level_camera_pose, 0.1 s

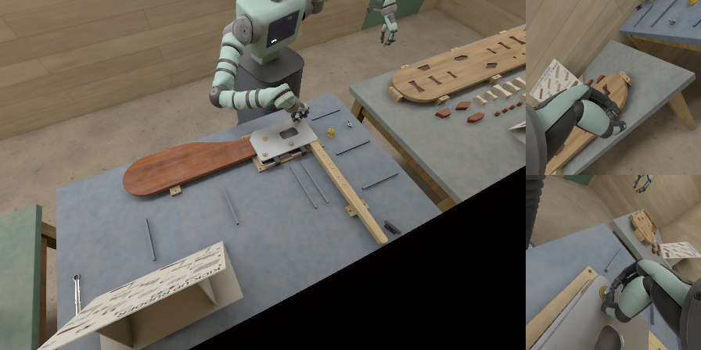R 141 794 761, 2 100 -2, 91 -1 42, 3, tips 15 28 90, 15 49 91, 5 37 53. L 572 695 1165, 0 100 0, -46 0 89, 12, tips 13 -27 104, 18 -52 105, 3 -52 105. Base. Camera 845, -2 85 52, 100 3 0
R535698440502600498591499542003t500500500i500500500m500500500 L643674541500600500454500589012t500500500i500500500m500500500 B500500500

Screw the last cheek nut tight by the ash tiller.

R535699440502600498591499541000t501506498i501494497m500500501 L643674541500600499454501589013
